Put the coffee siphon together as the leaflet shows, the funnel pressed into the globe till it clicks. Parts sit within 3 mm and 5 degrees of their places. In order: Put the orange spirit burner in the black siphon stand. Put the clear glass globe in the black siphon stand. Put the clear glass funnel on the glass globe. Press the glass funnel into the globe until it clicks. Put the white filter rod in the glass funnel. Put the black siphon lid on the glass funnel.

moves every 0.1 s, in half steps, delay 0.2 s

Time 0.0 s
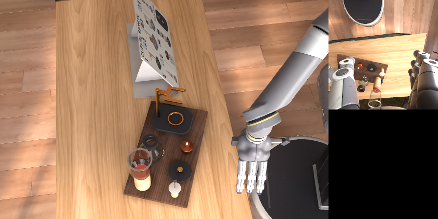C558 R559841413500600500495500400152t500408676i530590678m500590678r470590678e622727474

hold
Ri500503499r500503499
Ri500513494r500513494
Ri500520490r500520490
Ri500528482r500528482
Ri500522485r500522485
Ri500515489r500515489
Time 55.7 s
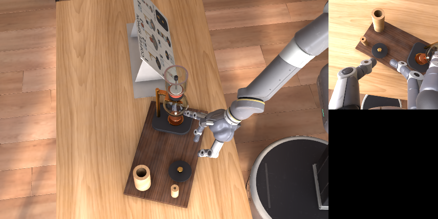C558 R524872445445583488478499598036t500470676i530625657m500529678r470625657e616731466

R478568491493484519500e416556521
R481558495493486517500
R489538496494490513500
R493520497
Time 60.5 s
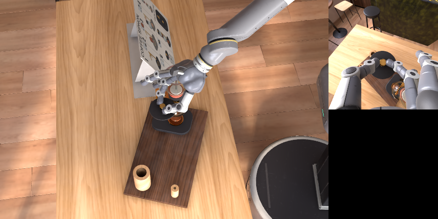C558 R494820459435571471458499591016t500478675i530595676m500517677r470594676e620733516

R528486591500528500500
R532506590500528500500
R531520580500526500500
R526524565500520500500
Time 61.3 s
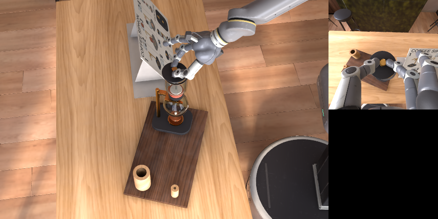C558 R505818491429571494493500600016t500478675i530595676m500517677r470594676e640723505

hold
R500500500
hold
hold
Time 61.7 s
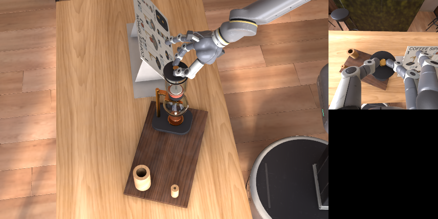C558 R506820493429571496494500600016t500478675i530595676m500517677r470594676e641722503

R500506500
R502512500
R502516498
R500514500
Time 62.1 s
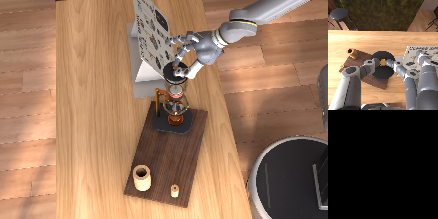C558 R506821493429571496494500600016t500478675i530595676m500517677r470594676e640722503

R500514500
R500512500
hold
R502502500
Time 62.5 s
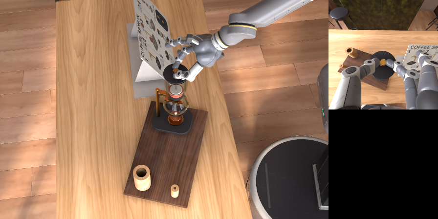C558 R506824493429571496494500600016t500478675i530595676m500517677r470594676e639723503

hold
hold
Rt500507498m500490497
R500498502t500502499m500497499
Rt500499500m500501500
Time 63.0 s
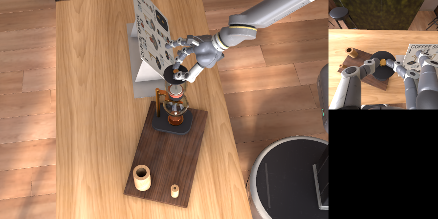C558 R506825493429571496494500600016t500478675i530595676m500517677r470594676e638723502

Rt500498500m500502500
Rt500497500m500503500
Rt500496500m500504500
Rt500495500i500514492m500505500r500515492
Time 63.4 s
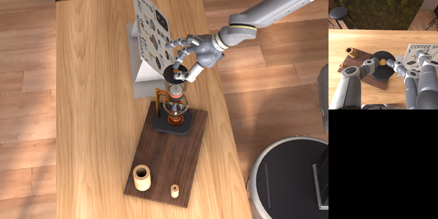C558 R506824493429571496494500600019t500477676i530595676m500519677r470594676e638723502

Ri500517491m500505500r500520489
Ri500517490m500504501r500522486
Ri500515490r500516489
Ri500513490r500511491
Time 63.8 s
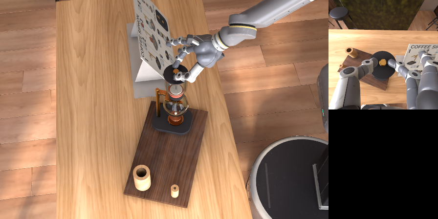C558 R506824493429571496494500600028t500472676i530605671m500524677r470606671e638723502

R500496500i500510492r500507494
R500494500i500506495
hold
Rr500501499
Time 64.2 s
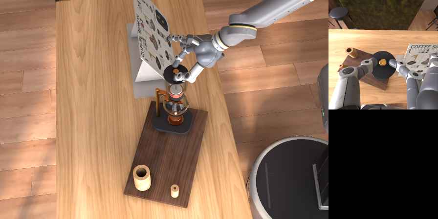C558 R506824493429571496494500600032t500471676i530621660m500526678r470622659e638723502

hold
hold
R508484501
R516468500
R520462501t500495500m500505500
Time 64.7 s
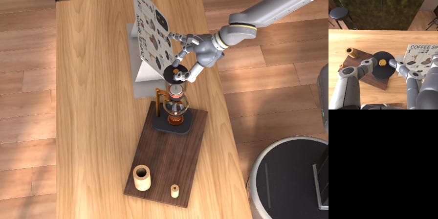C558 R506824493429571496495500600032t500471676i530624657m500526678r470624657e639723503

R516466502t500491500m500509500e531494489
R510470502e524496488
R508472501e521496493
R510472500
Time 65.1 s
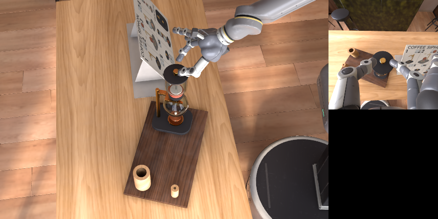C558 R510816493429571497495499600039t500468676i530624657m500530678r470624657e646721501

R510472500m500501500
R510472500e522500513
R510464500e526504526
R510456502e527504530
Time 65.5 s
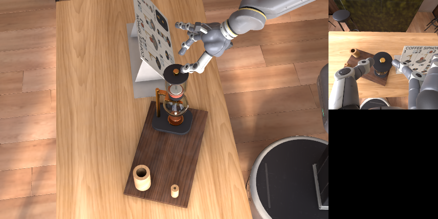C558 R512810493429571497495499600049t500463676i530624657m500535678r470624657e651720499

R508462501e520504527
R504476499
R502490500
hold
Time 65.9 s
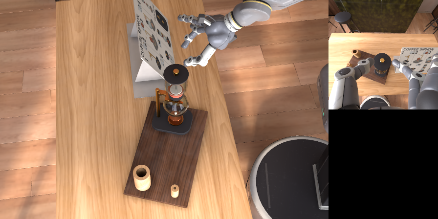C558 R514802494429571497495500600049t500463676i530624657m500535678r470624657e656721505

hold
hold
hold
hold
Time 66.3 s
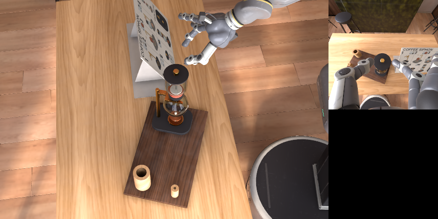C558 R515800494429571496495500600049t500463676i530624657m500535678r470624657e657721506

hold
hold
hold
hold
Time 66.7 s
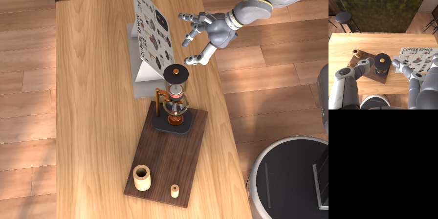C558 R515800494429571496494500600049t500463676i530624657m500535678r470624657e657721506

hold
hold
hold
hold
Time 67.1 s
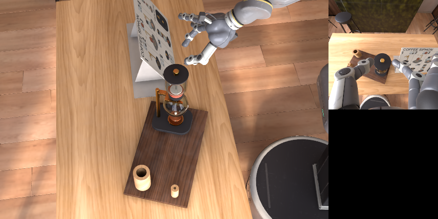C558 R514800494429571496494500600049t500463676i530624657m500535678r470624657e657721506

done
